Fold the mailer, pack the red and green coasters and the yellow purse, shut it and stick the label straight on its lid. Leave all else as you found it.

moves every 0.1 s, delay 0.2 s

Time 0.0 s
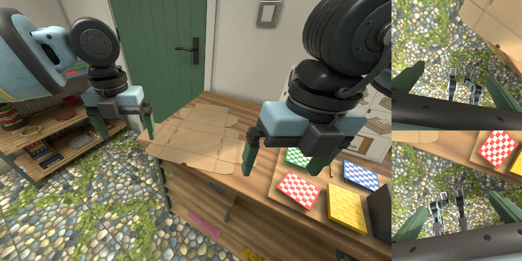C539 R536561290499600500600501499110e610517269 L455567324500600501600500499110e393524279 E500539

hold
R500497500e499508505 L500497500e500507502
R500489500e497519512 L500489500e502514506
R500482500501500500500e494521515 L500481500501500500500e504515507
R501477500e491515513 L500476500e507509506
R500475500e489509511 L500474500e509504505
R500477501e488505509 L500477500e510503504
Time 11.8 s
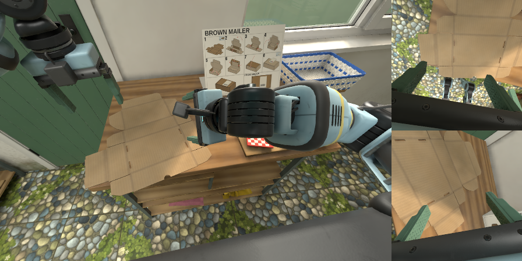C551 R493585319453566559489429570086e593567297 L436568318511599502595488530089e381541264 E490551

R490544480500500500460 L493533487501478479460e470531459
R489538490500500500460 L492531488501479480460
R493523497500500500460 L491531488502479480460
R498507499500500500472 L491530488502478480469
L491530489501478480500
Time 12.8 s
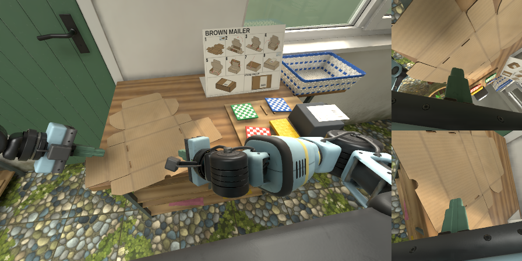C551 R488605309453566559489429570000e588580293 L431604308559574532532442575000e360562223 E490550

hold
hold
R504515499 L503513499
R508529499 L506525498500499500500
R507529499 L505524498
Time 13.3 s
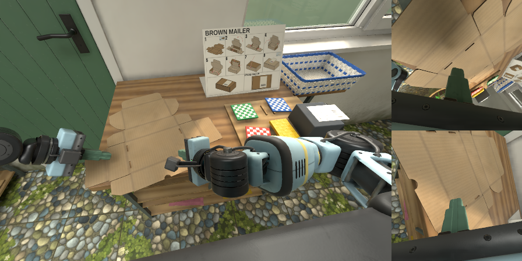C551 R489607309453566559489429570000e589581292 L431607308559574532532442575000e361564224 E490550

R504521499 L502516499
R502516500 L500512500
R500512500 L500510500
R500509500 L500505500
L500504500
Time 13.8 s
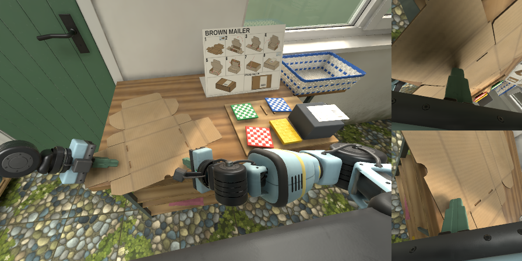C551 R491617309453564560489428569000e593586288 L433616308559574533532442575000e361567224 E490550

hold
hold
R500507493 L499503501
R499506484 L499503502
R498506472e492507498 L499503503
R496507465 L500504504
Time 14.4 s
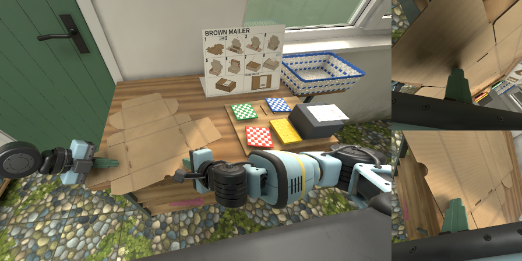C551 R491617308453564561490427568000e592587287 L433616308559574533532442575000e361567224 E490550

R495508469 L501504505
R496509476 L499500505
R497508486 L486483506
L470466510500498498500e492481493
R499504496 L460464521499493488500
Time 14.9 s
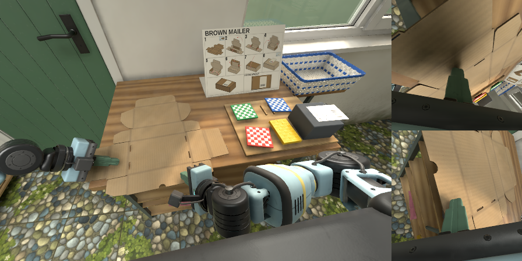C551 R489618295453564561490428568000e588592285 L430613310559574532532442575000e361567225 E490550

L456475531497488479500
R500502501 L456483539497485475500
R501504503 L461487544497484474500
R502504504 L481495552498485477500
R503504505 L502503558498488481500
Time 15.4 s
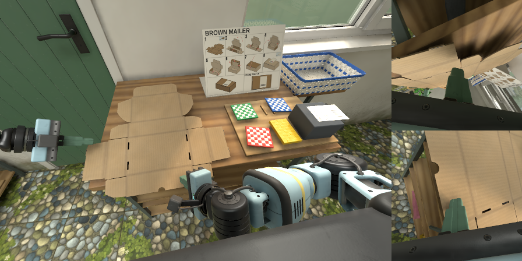C551 R489619294453565559489429569000e588592285 L408600328573552544493441581000e362567227 E490550

L514506561498489483500e531521547
L517509556498490486500e533516544
R501501503500500499500 L517515541499493490500e530514534
L516520525500496494500
L510515512
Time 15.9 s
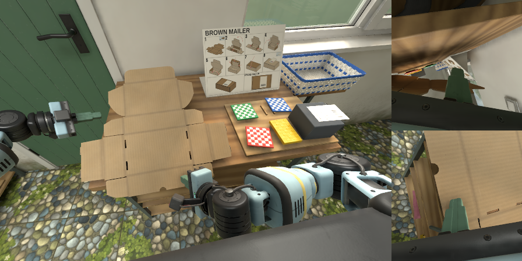C551 R489620295452565559489429570000e589592285 L412603354577532556463451579000e379578249 E490550

hold
hold
hold
L501501500
L502501502
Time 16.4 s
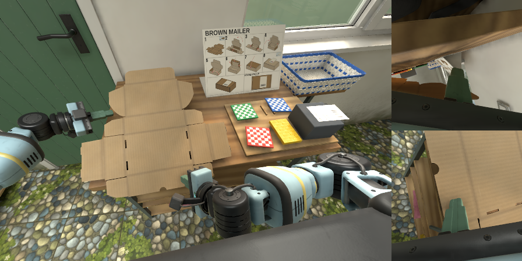C551 R490620295452566558488429570000e589592285 L416607359576529558460452578000e382580251 E490550

L511500509500499500500
L520500517
L523500518
R501500503 L520500516
R501496502 L518500515500499500500
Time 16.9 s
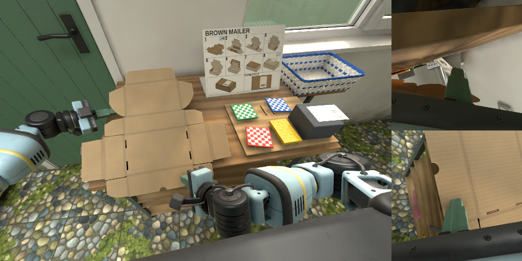C551 R489620295452566558488429570000e589592285 L423607364576529558459452578000e387580256 E490550

R501490502 L515501513
R499484504 L509500508
R497479505
R496474504
R496474505e491487512
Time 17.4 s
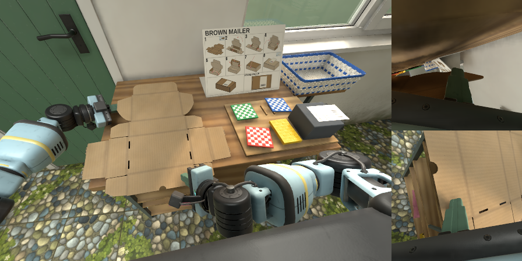C551 R489613296453566559488429570000e588589287 L429607369576529559458452577000e392580261 E490551

R497483504e494490509
R499495501
hold
hold
R492501505495510513540
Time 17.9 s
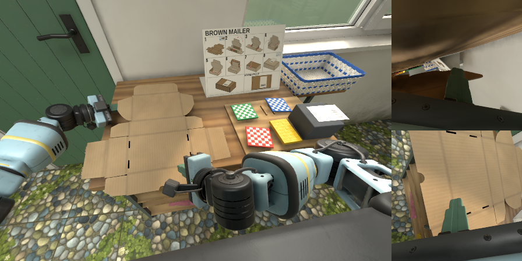C551 R488606298453566559488429570000e585586291 L429608369576529559458452577000e392580261 E490550

R484503511490519525540
R482504513488522529540
R483503513488523530540e492531476
R483503513488523530540e488530475
R483504513488523530528e484530472
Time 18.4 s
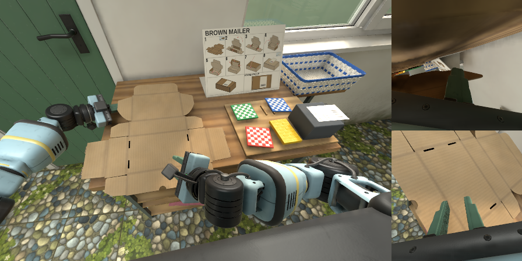C551 R480608303448553566545451575049e582598281 L429607369576529559458452577000e392580261 E490550

R484504513488523530500e481529469
R485505512489522529500e479526469
R489510509492517522500
R493514506495510514500
R497516503497505507500
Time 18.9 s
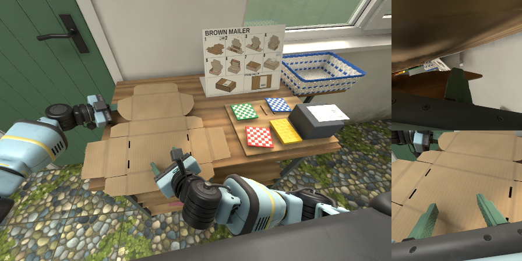C551 R473611309451542577582493556070e572613266 L429607369576529559458452577000e392580261 E490550

R499516501
R500517500
R501517500
R501515499
hold
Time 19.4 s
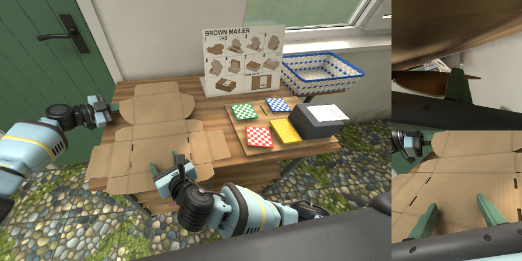C551 R472617310452538579585499553070e572616261 L429608369575529559458452577000e392580261 E490550

hold
hold
L505496501501504501500
R501512500 L510491499502508501500
L512484489505513501500
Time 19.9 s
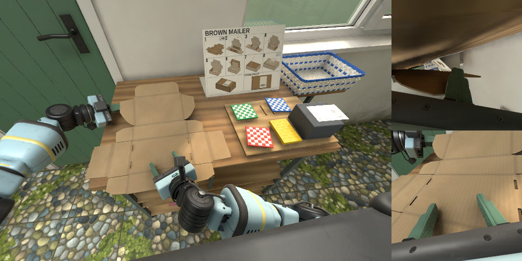C551 R471617310451537579585499553070e573616261 L431606369578529556462451578000e393580262 E490550

L512479478508517502500
L513478468510521504500e488493495
L514481462512524506500e487492494
R502512499 L515485459514525508500
L515491459515524508500
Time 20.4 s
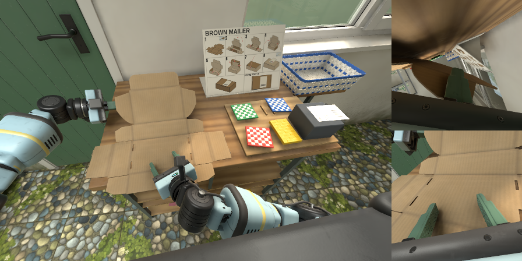C551 R471617310451537579585499553070e572616261 L436596356590527533490437577000e389576261 E490550

L514497461516521509500
L513503462517518510500
L512508465517515510500
L512512468517513510500e486503482
L510516474517510509500e487503483
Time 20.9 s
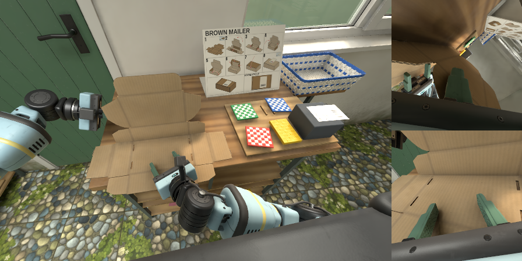C551 R472617310451537579585499553070e573616261 L443594334592538509530417547000e382576254 E490550

L510518478516508509500
L508519483512505508500
L507518487509502508500
L506518490507501507500
L505516494506501506500
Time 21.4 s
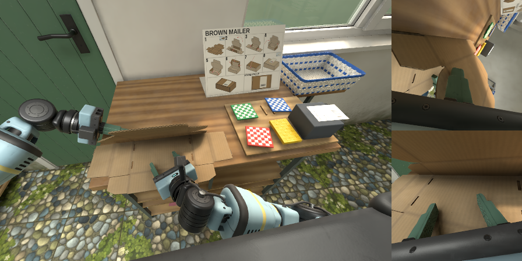C551 R472617310451538579585499553070e573616261 L445600322586550509547415521000e375577245 E490550

L504515497505500505500
L502511498504500504500
L501509499
hold
hold
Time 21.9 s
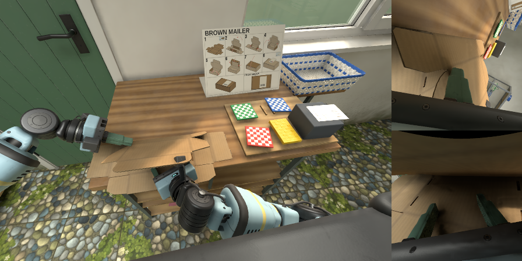C551 R472617310451538579585499553070e572616261 L446604320583554511553416514000e373578242 E490550

hold
hold
hold
hold
hold
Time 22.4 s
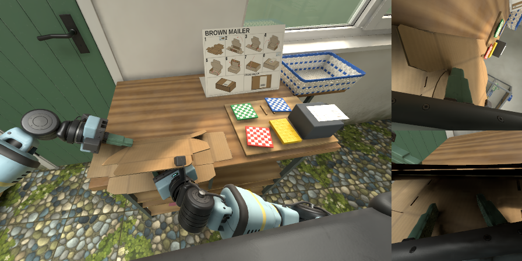C551 R472617310451538579585499553070e572616261 L446604320583554511553416514000e373578242 E490550

hold
R504499501496502498460e498498504 L502505503500500501500
R508489498497504498460e497497505 L504505503500501501500
R512485480502501496462e504501496 L504506501
R518491460508497492500e513504488 L502507499501500502500
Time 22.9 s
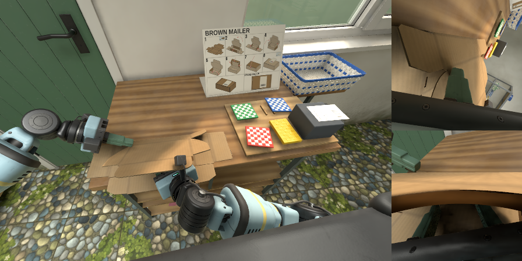C551 R474613309455540580587498550039e572615262 L447605320583555510553416513000e374578242 E490550

R518497462517493484500e519500493 L501509497502500503500
R515499474526490477500e520494503 L501511496501500503500
R512500482529489474500e520491509 L500513497500500503500
R511501484530488474500e520490510 L500513497500500503500
R511501483529488474500e520489510 L500513497500500503500
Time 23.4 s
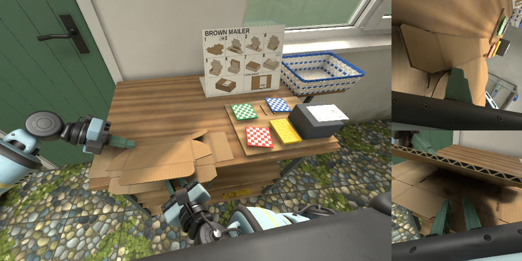C551 R482612293454526585571454553022e581614261 L448606318582557511556418510000e373578241 E490550

R511502483529488474500e519488510
R508505484529488474500e518487510
R506510487529488474500e516487511
R504516491529488474500e514487512
R502520495527489476500e511488511
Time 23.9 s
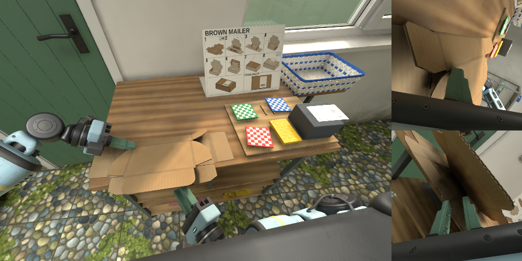C551 R487614284441506581524406524022e591607266 L448607318581558511557418509000e373578241 E490550

R501514498517493485500e505492507
R499506501
R495501511
R492499519
R491499521
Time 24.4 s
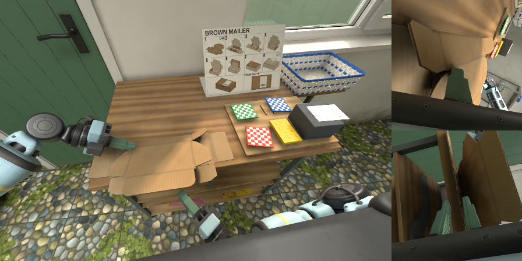C551 R486619286434500575500400499022e594604270 L448607318581558511557418509000e373578241 E490550

R491500519 L499509499
R492500517
R493501514e494496508
R496500509
hold
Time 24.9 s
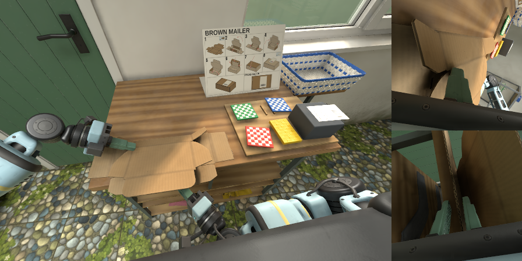C551 R482619294434500575500400500022e591602274 L448607318581558511557418509000e373578241 E490551

hold
hold
hold
hold
L499508500
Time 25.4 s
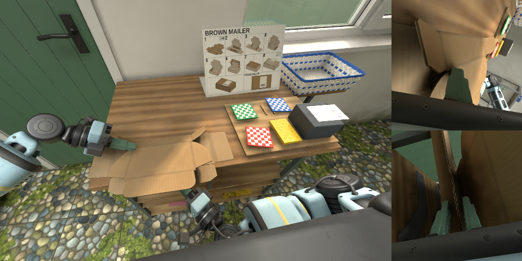C551 R482619295434500575500400500022e591601275 L448608318581558511557418509000e373578241 E490550

hold
hold
hold
hold
hold
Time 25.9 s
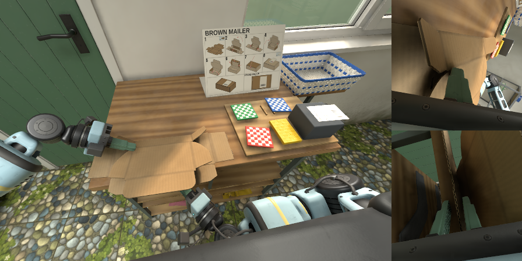C551 R482619295434500575500400500022e591601275 L448608318581558511557418509000e373578241 E490550

hold
hold
hold
hold
hold
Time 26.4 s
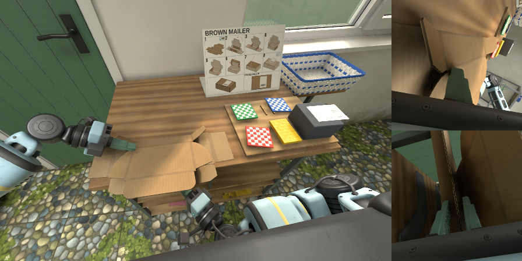C551 R482619295434500575500400500022e591601275 L448608317581558511557419509000e373578241 E490550

hold
hold
hold
hold
hold
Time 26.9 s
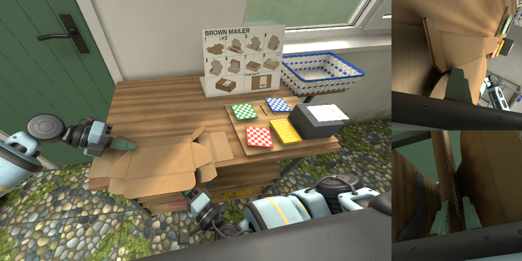C551 R482619295434500575500400500022e591601275 L448608317581558511557419509000e373578241 E490550

hold
hold
hold
hold
hold
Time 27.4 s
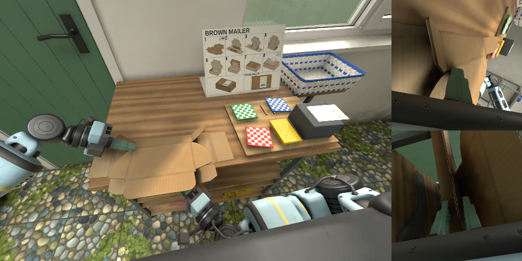C551 R482619295434500575500400500022e591601275 L448608317581558511557419509000e373578241 E490550

hold
hold
hold
hold
hold
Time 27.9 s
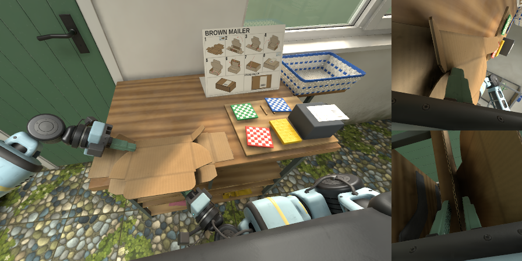C551 R482619295434500575500400500022e591601275 L448608317581558511557419509000e373578241 E490550

hold
hold
hold
hold
hold
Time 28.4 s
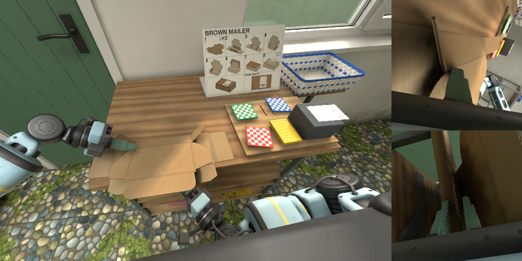C551 R482619295434500575500400500022e591601275 L448608317581558511557419509000e373578241 E490550

hold
hold
hold
hold
hold
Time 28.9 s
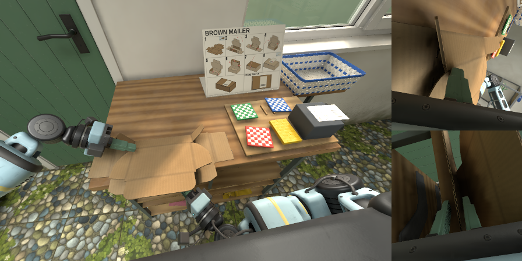C551 R482619295434500575500400500022e591601275 L448608317581558510557419509000e373578241 E490550

hold
hold
hold
hold
hold
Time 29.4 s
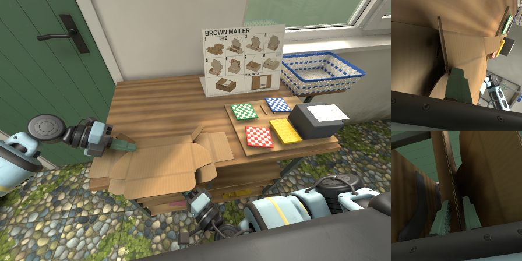C551 R482619295434500575500400500022e591601275 L448608317581558510558419509000e373578241 E490550

hold
hold
hold
hold
hold
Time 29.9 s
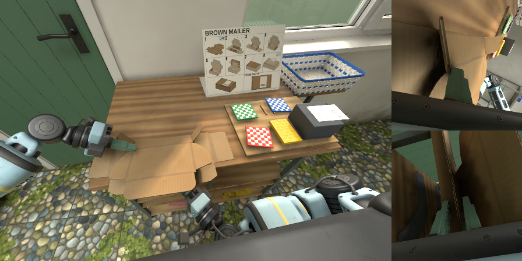C551 R482619295434500575500400500022e591601275 L448608317581558510558419509000e373578241 E490550

hold
hold
hold
hold
hold
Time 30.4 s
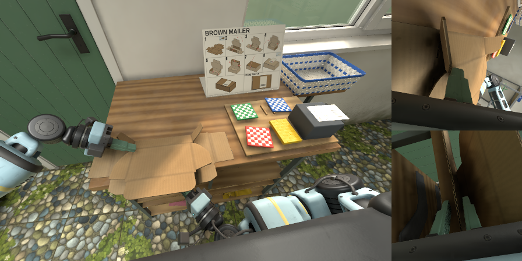C551 R482619295434500575500400500022e591601275 L448609317581558510558419509000e373578241 E490550

hold
R499500500500500500478
hold
hold
R500502501
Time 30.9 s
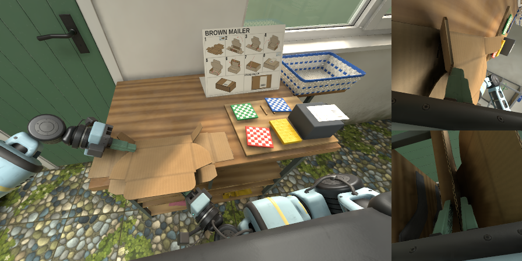C551 R482619295434500575500400500003e591601275 L448609317581558510558419509000e373578241 E490551

L499504503
L500495508497498497500
L501484515493496492500
R500501501496500499500 L501479520490496490500
R500499500491500499500 L499479521488497489500
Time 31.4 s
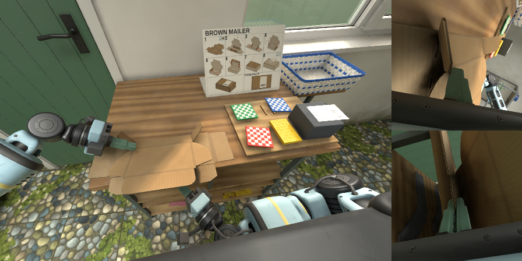C551 R482619295434500575500400499002e591601275 L448605320583554509553416515000e375579243 E490550

R500497501485500498500 L496481524486495489500
R500495501481500497500 L493483527482492489500
R500493502478500497500e501487514 L483487529480489490500
R500492503474500497500e499482518 L470490529481488491500
R499493503472500496500 L455497514491493498500
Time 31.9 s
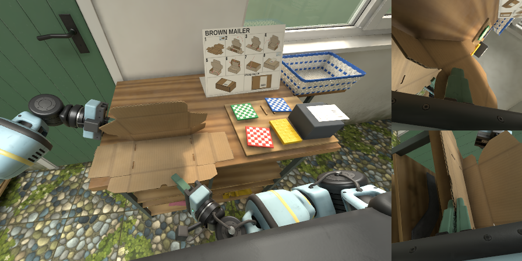C551 R482616295434527571495405532003e592598278 L443595334592538507530418549000e382577253 E490551

R499494503471500496500 L446504495502500506500e486487492
R499495502472499496500 L457508473510505511500e473489473
R499495502473499496500 L477508456513508514500
R499496503473499496500 L493509447514509516500
R499497504473499496500 L500508444514508516500
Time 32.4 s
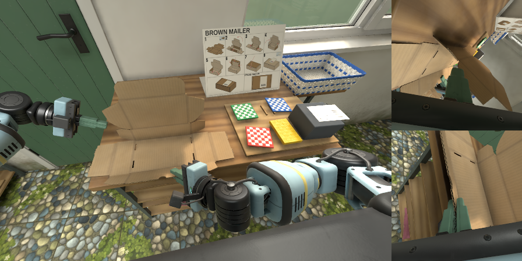C551 R482613297437559551490429570003e591586288 L423597326587548508541419542000e373572245 E490550

R499497504474499497500 L504508443514508516500
R499497504474499496500 L506510440514509516500
R499498505475499496500 L512515443511508513500
R499499505477499497500 L521522450506504507500
R499500504479500497500 L528524467502502503500e496494483
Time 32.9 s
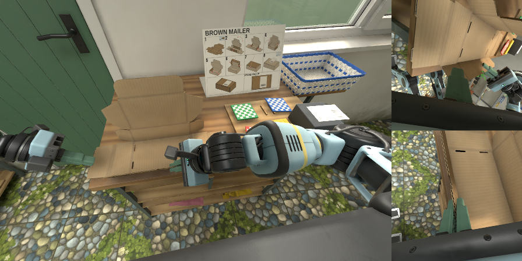C551 R481611301442581513485474595003e590575295 L427604292570570511569429513000e359564217 E490550

R499500504482500498500 L529519492
R499500503487500499500 L523511508
L512506507
hold
hold
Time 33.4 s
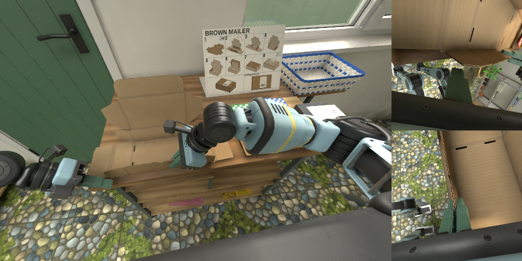C551 R481611302445583495484496599003e588572297 L438611289570571511570430511000e360566217 E490551

R500501500499500500500
R500501500
hold
hold
L498500504500501500500
L496500509500502500500
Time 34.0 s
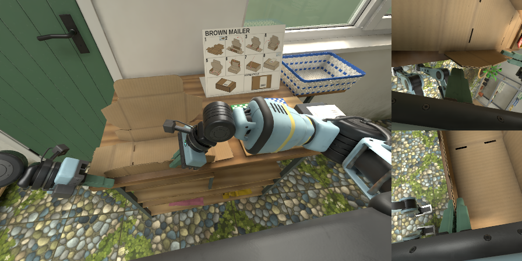C551 R481611302445583495484496599003e588572297 L437611289570571511570430511000e360567217 E490550

L495500516
L495500522
L497500523499500500500
L500500522
L505500523499500500500
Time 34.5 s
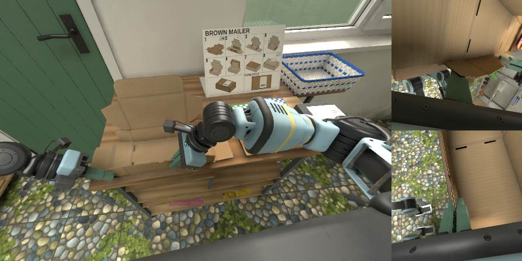C551 R481611302445583495485496599003e588572297 L435611298570571509570429510000e362570224 E490550

L511500523498500500500
L517500520
L521500515499499500500
L522500508499499500500
L521500503499500499500
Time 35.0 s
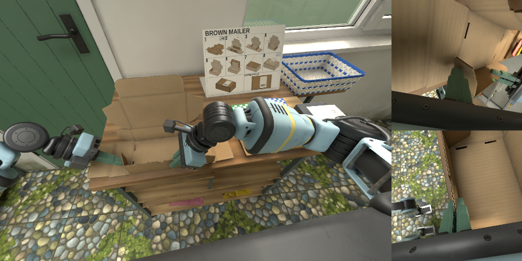C551 R481611302445583495485496599003e588572297 L441611308570571507570430512000e369575236 E490550

L520500498499500499500
L520500494498500500500
L517500491e501499503
L512500490
L507500492
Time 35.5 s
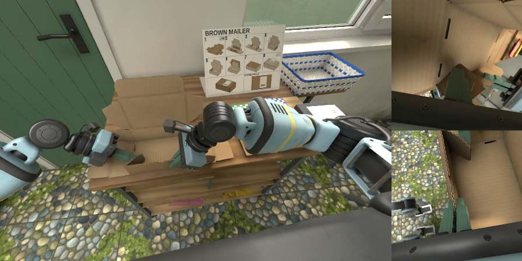C551 R481611302445583495484496599003e588572297 L453611307570571505570430514000e372577240 E490550

L504496496
L501477499
L496460503
L480469511
L463489518
